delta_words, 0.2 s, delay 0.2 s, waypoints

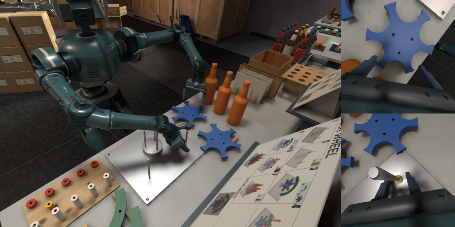R 95 690 560, 54 83 14, 25 0 -97, 41. L 161 646 879, -8 99 -15, -90 0 44, 110. Base. Camera 724, 2 65 76, 100 -3 0

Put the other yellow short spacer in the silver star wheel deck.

R up 9 tipaway 0 open 7 L right 0 tipaway 0 B500500500
